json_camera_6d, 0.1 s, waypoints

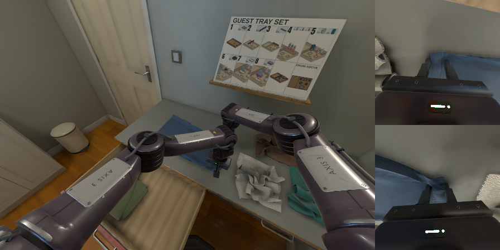R 209 144 782, -10 78 62, 90 33 -27, 33. L 152 229 689, 1 60 80, -91 -33 26, 37. Base. Head 0 43. Camera 1456, 0 -73 -68
{"right": {"position": [0.209, 0.144, 0.782], "rotation": [0.416, -0.529, 0.740, 0.904, 0.330, -0.272], "gripper": 0.033}, "left": {"position": [0.152, 0.229, 0.689], "rotation": [-0.418, 0.727, -0.545, -0.908, -0.326, 0.262], "gripper": 0.037}, "base": [0.000, 0.000, 0.000], "head": [0.001, 0.750]}

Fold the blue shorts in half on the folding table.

{"right": {"position": [0.212, 0.148, 0.784], "rotation": [0.421, -0.523, 0.741, 0.903, 0.322, -0.286], "gripper": 0.029}, "left": {"position": [0.154, 0.232, 0.691], "rotation": [-0.418, 0.723, -0.549, -0.908, -0.317, 0.274], "gripper": 0.027}, "base": [0.000, 0.000, 0.000], "head": [-0.009, 0.750]}
